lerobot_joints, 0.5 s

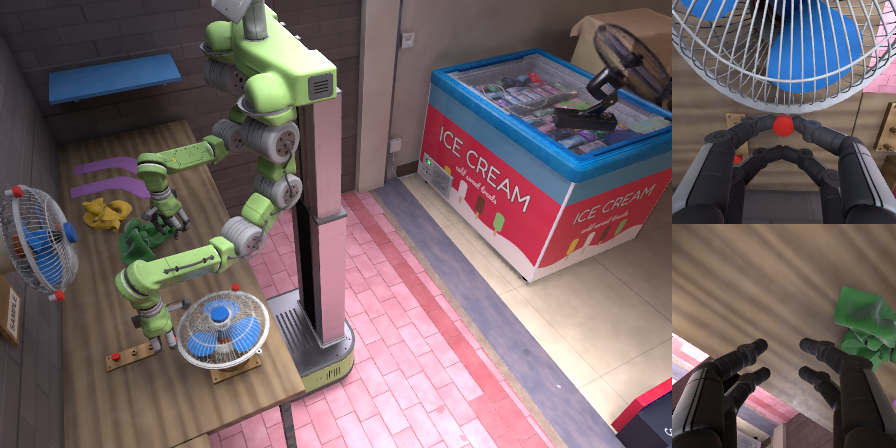R joints -29 -44 94 56 130 134 -152, 378 -33 184, 0 0 -100, 65 -76 0, 35, tips 19 -25 146, 18 25 146, -18 25 146, -18 -25 146. L joints 25 -3 49 67 120 148 5, 476 378 167, 0 0 -100, 0 100 0, 14, tips 19 14 144, 18 -16 144, -18 -5 140, -18 3 140. Torso joints 824. Base. Camera 354 1164 1196, -32 -67 -68, -90 43 0
{"right_j1.pos": -29.0, "right_j2.pos": -43.6, "right_j3.pos": 93.7, "right_j4.pos": 55.5, "right_j5.pos": 130.1, "right_j6.pos": 134.1, "right_j7.pos": -151.6, "right_grip.pos": 28, "right_thumb_x.pos": 19.0, "right_thumb_y.pos": -25.4, "right_thumb_z.pos": 146.2, "right_index_x.pos": 18.4, "right_index_y.pos": 25.4, "right_index_z.pos": 146.5, "right_middle_x.pos": -18.4, "right_middle_y.pos": 25.0, "right_middle_z.pos": 146.2, "right_ring_x.pos": -18.4, "right_ring_y.pos": -24.6, "right_ring_z.pos": 146.2, "left_j1.pos": 24.6, "left_j2.pos": -2.7, "left_j3.pos": 49.1, "left_j4.pos": 66.6, "left_j5.pos": 119.9, "left_j6.pos": 148.4, "left_j7.pos": 4.9, "left_grip.pos": 11, "left_thumb_x.pos": 18.5, "left_thumb_y.pos": 13.9, "left_thumb_z.pos": 144.0, "left_index_x.pos": 18.4, "left_index_y.pos": -16.0, "left_index_z.pos": 144.5, "left_middle_x.pos": -18.4, "left_middle_y.pos": -5.4, "left_middle_z.pos": 140.4, "left_ring_x.pos": -18.4, "left_ring_y.pos": 3.1, "left_ring_z.pos": 139.6, "t1.pos": 823.6, "forward.pos": 0.0, "left.pos": 0.0, "turn_left.pos": 0.0}

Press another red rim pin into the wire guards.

{"right_j1.pos": -28.9, "right_j2.pos": -42.9, "right_j3.pos": 93.6, "right_j4.pos": 54.9, "right_j5.pos": 130.1, "right_j6.pos": 134.2, "right_j7.pos": -151.7, "right_grip.pos": 28, "right_thumb_x.pos": 18.9, "right_thumb_y.pos": -25.4, "right_thumb_z.pos": 146.2, "right_index_x.pos": 18.4, "right_index_y.pos": 25.5, "right_index_z.pos": 146.3, "right_middle_x.pos": -18.4, "right_middle_y.pos": 24.8, "right_middle_z.pos": 146.3, "right_ring_x.pos": -18.4, "right_ring_y.pos": -24.5, "right_ring_z.pos": 146.2, "left_j1.pos": 24.6, "left_j2.pos": -1.4, "left_j3.pos": 44.8, "left_j4.pos": 67.9, "left_j5.pos": 122.9, "left_j6.pos": 144.3, "left_j7.pos": 8.2, "left_grip.pos": 0, "left_thumb_x.pos": 18.4, "left_thumb_y.pos": -27.0, "left_thumb_z.pos": 112.5, "left_index_x.pos": 18.4, "left_index_y.pos": 39.1, "left_index_z.pos": 93.9, "left_middle_x.pos": -18.4, "left_middle_y.pos": 37.7, "left_middle_z.pos": 100.4, "left_ring_x.pos": -18.4, "left_ring_y.pos": -38.4, "left_ring_z.pos": 100.0, "t1.pos": 823.0, "forward.pos": 0.1, "left.pos": -0.2, "turn_left.pos": 0.0}
